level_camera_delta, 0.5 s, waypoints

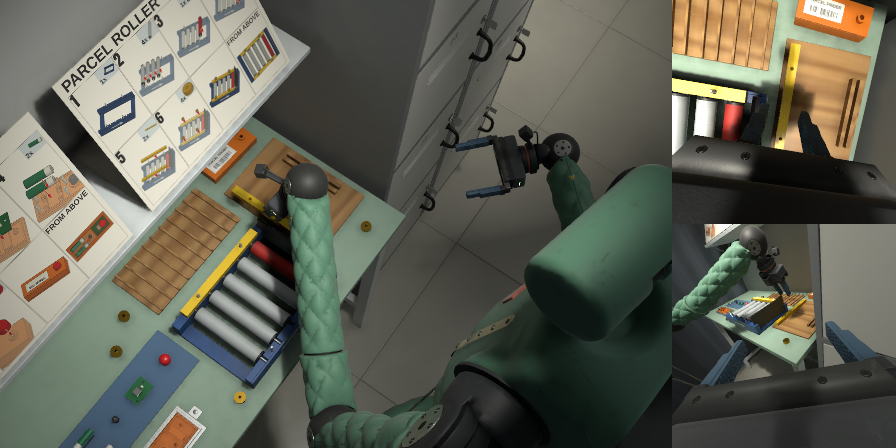R 370 1545 862, -97 19 -14, -14 2 99, 110. L -51 1622 806, -31 92 24, 62 1 79, 42. Base. Camera 1742, 5 90 42, 100 -5 0

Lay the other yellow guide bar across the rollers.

R500500500 L495558523500494499500 B500500500
